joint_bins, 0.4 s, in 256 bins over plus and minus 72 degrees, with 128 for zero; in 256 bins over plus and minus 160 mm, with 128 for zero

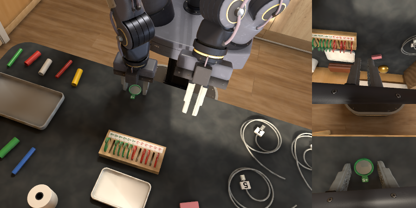R joints -13 38 11 116 -40 42 50, 383 -79 12, 1 0 -100, -9 100 0, 50. L joints -50 23 -29 112 -37 32 51, 485 94 157, 50 1 -87, -3 100 0, 12. Torso joints 469. Camera 815 85 659, -52 -11 -84, -32 94 7

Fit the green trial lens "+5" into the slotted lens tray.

128 128 128 128 128 128 128 69 128 128 128 128 128 128 128 28 128
